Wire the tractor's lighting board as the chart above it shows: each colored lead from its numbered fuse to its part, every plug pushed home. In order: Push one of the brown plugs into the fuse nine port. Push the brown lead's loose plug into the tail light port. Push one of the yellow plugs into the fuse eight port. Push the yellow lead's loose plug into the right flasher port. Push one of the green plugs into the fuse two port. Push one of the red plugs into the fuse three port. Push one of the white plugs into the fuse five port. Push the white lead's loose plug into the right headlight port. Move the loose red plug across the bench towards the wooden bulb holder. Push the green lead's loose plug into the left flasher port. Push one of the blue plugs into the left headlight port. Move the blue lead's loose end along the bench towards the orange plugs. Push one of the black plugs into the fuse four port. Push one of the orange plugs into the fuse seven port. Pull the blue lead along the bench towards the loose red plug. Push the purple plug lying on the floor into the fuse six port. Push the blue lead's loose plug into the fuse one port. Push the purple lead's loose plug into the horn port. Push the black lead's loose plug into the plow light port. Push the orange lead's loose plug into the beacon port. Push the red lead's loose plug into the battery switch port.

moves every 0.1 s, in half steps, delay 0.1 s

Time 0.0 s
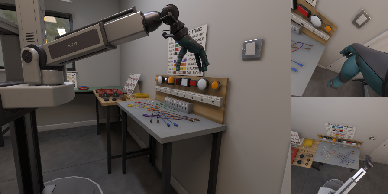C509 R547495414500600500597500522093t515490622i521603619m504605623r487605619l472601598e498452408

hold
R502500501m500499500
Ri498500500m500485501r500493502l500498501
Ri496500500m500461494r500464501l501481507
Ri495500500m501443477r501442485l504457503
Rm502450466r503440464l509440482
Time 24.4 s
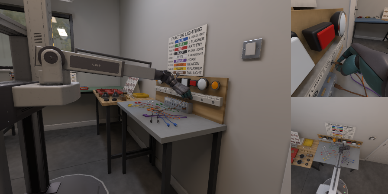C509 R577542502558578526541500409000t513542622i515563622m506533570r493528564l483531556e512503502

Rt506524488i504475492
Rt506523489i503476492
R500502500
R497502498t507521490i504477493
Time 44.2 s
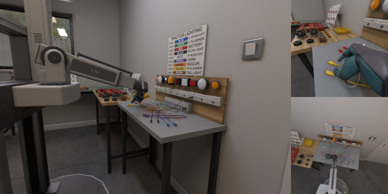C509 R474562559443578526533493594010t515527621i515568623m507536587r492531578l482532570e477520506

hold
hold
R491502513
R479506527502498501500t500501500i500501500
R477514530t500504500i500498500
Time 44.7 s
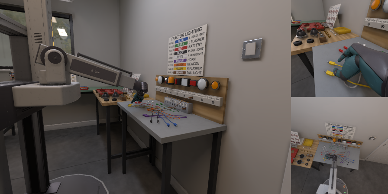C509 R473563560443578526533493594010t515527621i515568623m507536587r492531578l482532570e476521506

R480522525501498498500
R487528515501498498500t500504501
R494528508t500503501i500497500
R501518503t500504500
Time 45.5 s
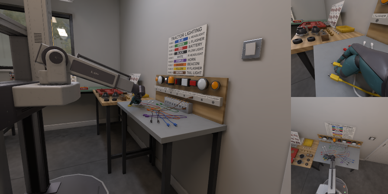C509 R468569566443578526532492594000t516537622i516562622m507536587r492531578l482532570e473527512

R501500498t500506497i501493498m500500499
Rt502520491i503480494m500499497r500499497l501500497
Rt503530483i505470488m500498496r500499496l502499496
Rt503522489i504478492m500498496r500499496
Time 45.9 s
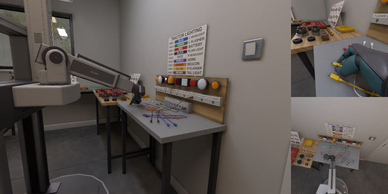C509 R468569566443578526532492594000t516538622i516560622m507536586r492531578l482532570e473527512

Rt501514494i502488496m500498496r500499496l502499496
R504498498t501511496i501490498m500498496r500499496l501499496
R507488497t501510496i501491498m500498496r500499496l501499496
R511476498t502513495i502487497m500499496r500499496l501499496
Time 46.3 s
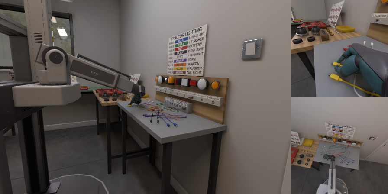C509 R468569566443578526532492594000t515538621i516560622m506534582r492529573l484530564e473527512

R521454498502504501500t502513495i502488497m500499496r500499496l501500497
R531434497501508503500t502512495i502490497m500499496r500499496
R539416496501516503500t501511496i501492498m500499496r500499496l500501498
R548404494501524503500t501510496i501493498m501499496r500500496
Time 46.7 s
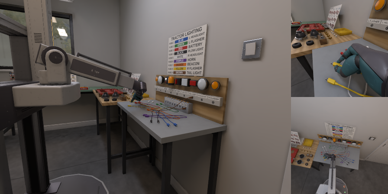C509 R473558566444578528536492593000t516537622i517559622m506532577r492528568l484530559e476515510

R555402492502530504500t501512495i501491497m501499496l500501499
R557406491502534504500t502514494i502489497m500500497l500501499
R557414491502538504500t502515494i502485496m500500497r499501498
R556422493502540504500t503522490i504478492m500501498
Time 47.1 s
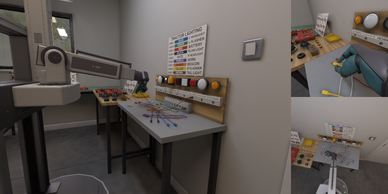C509 R483540565449576539553493584000t515538621i516560622m507532573r492528566l483531557e477503507

R555430492504540505500t504528485i505470487r500501498
R555434492504540505500i505472488m500501499
R552434492502540504500t504527486i505473489r500500498
R551432494502540504500t504526487i504474489
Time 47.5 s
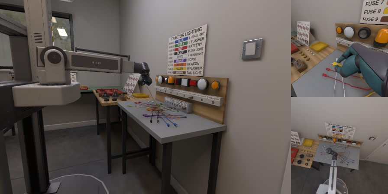C509 R495525565460574553575494566000t515538621i517559622m507533571r492529565l483531557e476491504

R548426494502540504500t505525488i504476490
R548418494502540504500t505524489i504477491
R545410495502538504500t504523490i504478492
R542402495502536501500t504524488i504477491
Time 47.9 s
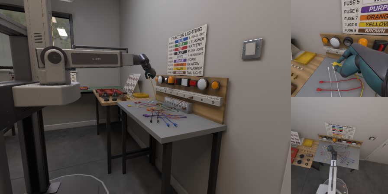C509 R507506564476572565592496538000t516538621i516559622m507533570r492529564l483531556e475474504

R539394496502532501500t504525488i504476491
R534392497501530503500t504523489
R528390498501526503500
R524390500502522501500
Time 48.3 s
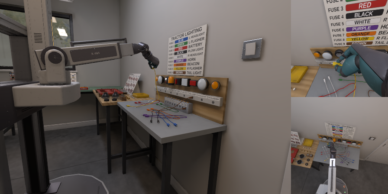C509 R515487563489572569598498518000t516539621i518560622m507533570r492529564l483531556e474460507

R521390498502520501500t504521491i501478492
R519388496502518501500t504519492i501479493
R516386499502514501500t504518492i499481493
R514388500502512501500t506517493i497483494
